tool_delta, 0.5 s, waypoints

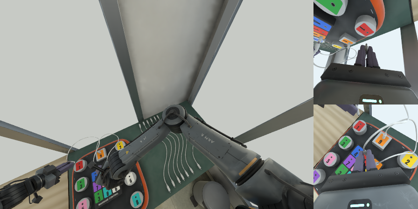R -315 680 38, -67 72 17, 25 0 97, 10. L -496 684 62, 26 77 58, -91 0 41, 10. Base. Camera 1671, 0 82 57, 100 0 0

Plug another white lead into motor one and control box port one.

R497501505500500500490 L505500506501500500490 B500500500
